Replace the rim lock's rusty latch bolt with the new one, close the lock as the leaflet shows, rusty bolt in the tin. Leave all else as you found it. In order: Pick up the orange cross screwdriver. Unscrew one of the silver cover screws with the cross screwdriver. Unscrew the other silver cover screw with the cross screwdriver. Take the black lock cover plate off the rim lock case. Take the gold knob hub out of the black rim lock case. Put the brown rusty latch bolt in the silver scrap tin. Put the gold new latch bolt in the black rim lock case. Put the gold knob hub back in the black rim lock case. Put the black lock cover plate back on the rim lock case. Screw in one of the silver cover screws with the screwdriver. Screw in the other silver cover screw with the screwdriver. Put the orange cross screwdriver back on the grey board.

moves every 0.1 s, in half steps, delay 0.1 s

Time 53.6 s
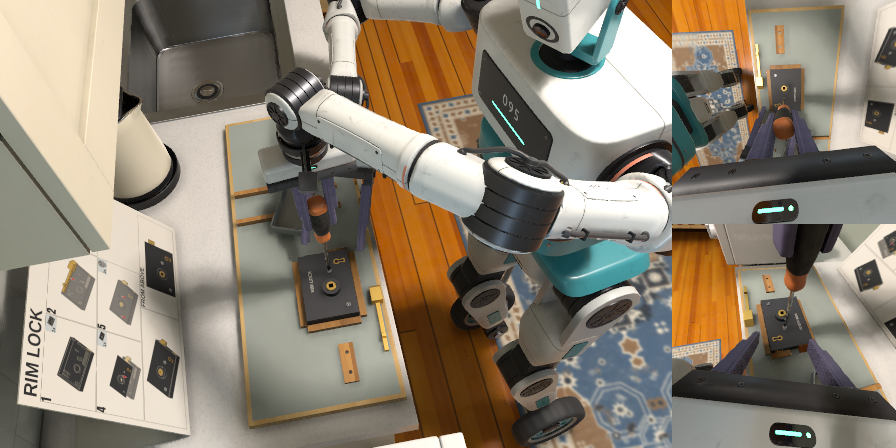C555 R476739403486571431402500519090e488699524 L474706394500600501400500491028e532637345

L500500500500602500500
L500500500500604500500e494516494
L500500500500604500500
L500500500500604500500
L500500500500604500500
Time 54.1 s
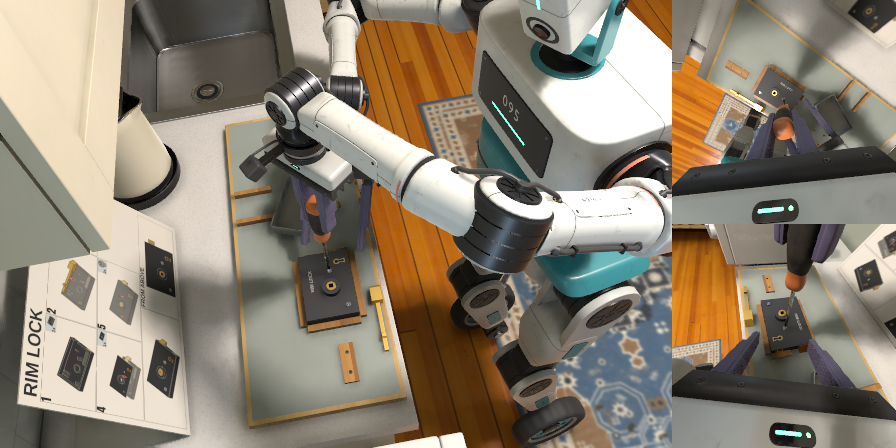C555 R476739403486571431402500519090e488699524 L474706394500600500438500579028e530643343

L500500500500604500500
L500500500500604500500
L500500500500604500500
L500500500500604500500
L500500500499604498500
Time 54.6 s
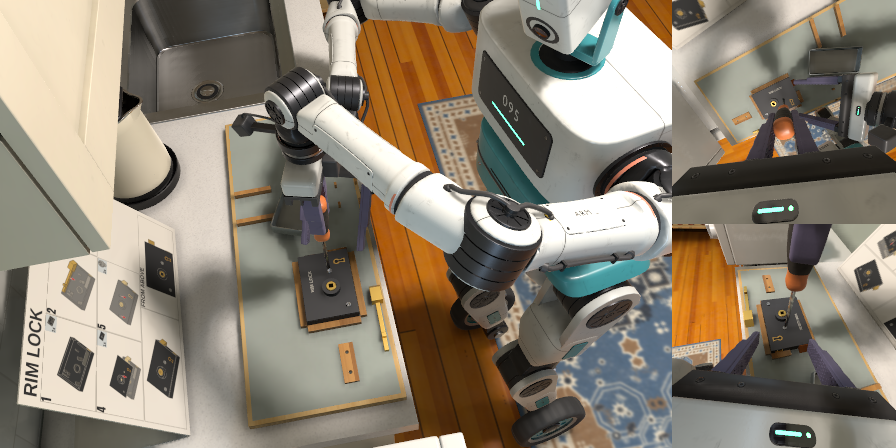C555 R476739403486571431402500519090e488699524 L474706394500600500533500594028e527648342

L500500500499604498500
L501500502500604500500e496506500
L500500500500604500500
L500500500500604500500
L500500500500604500500
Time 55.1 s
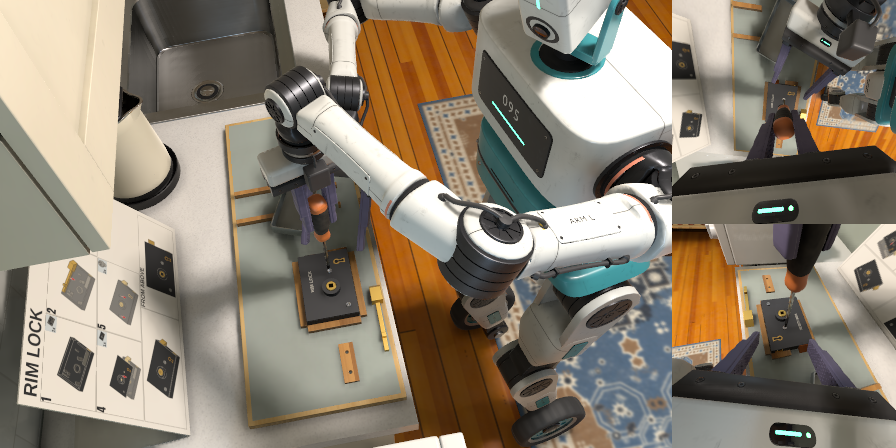C555 R476739403486571431402500519090e488699524 L474706394500600500597500523028e526652341

L500498500499604498500
L500500500499604498500
L500500500500604500500
L500500500500604500500
L500500500499604498500
